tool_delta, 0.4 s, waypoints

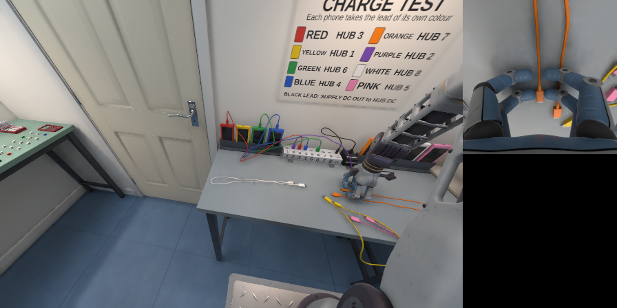R 511 568 377, 0 100 -4, -22 -4 -98, 15, tips 18 -18 130, 18 13 131, -18 14 130, -18 -14 130. Base. Head 9 42. Camera 1415, 0 67 74, 100 0 0

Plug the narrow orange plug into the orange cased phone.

R500501502499500500487t500507501i500492500m500500500r500500501 B500500500 E500500
